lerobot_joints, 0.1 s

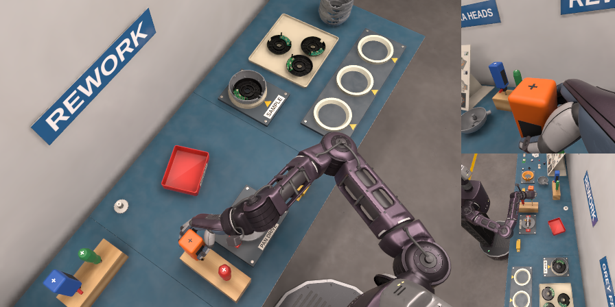R joints 84 26 -73 116 53 -62 106, 481 119 239, -4 73 -68, 100 6 1, 37, tips 13 13 105, 18 63 106, 3 63 106, -10 63 102, -24 59 91. Torso joints 589. Base. Camera 254 181 1177, 31 -30 -91, -76 -65 -4
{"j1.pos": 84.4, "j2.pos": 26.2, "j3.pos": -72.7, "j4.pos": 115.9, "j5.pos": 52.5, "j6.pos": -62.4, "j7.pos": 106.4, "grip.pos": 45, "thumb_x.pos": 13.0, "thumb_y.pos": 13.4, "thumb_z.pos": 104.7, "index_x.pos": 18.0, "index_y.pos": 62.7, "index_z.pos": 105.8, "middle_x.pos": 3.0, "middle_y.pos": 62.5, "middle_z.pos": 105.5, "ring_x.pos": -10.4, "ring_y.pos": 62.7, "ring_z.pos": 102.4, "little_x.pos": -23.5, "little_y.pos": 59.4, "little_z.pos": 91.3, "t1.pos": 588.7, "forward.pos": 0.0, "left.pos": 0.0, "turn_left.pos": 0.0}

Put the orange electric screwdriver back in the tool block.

{"j1.pos": 83.9, "j2.pos": 26.5, "j3.pos": -72.8, "j4.pos": 116.2, "j5.pos": 52.1, "j6.pos": -62.2, "j7.pos": 106.4, "grip.pos": 27, "thumb_x.pos": 13.0, "thumb_y.pos": 36.4, "thumb_z.pos": 99.7, "index_x.pos": 17.8, "index_y.pos": 50.9, "index_z.pos": 103.2, "middle_x.pos": 3.3, "middle_y.pos": 53.7, "middle_z.pos": 103.2, "ring_x.pos": -10.2, "ring_y.pos": 60.2, "ring_z.pos": 102.1, "little_x.pos": -23.0, "little_y.pos": 58.4, "little_z.pos": 91.2, "t1.pos": 588.8, "forward.pos": 0.0, "left.pos": 0.0, "turn_left.pos": 0.0}
